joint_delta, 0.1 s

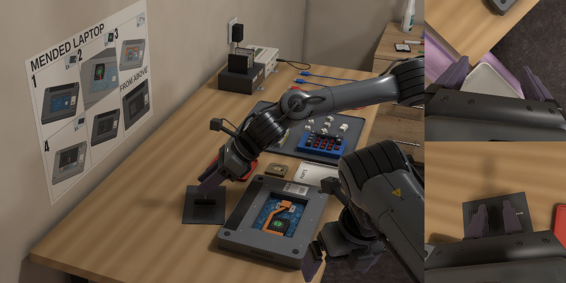R joints 55 7 -58 49 -27 -35 -117, 746 -22 55, 64 23 -73, 34 -94 0, 30. L joints 33 60 -37 129 -84 -22 -93, 390 231 130, 23 -27 -93, -81 -59 -3, 94. Torso joints 411. Camera 312 979 797, 33 -80 -50, -92 -38 0

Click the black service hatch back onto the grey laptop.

R497486488474520514492500 L500499500500500500500500
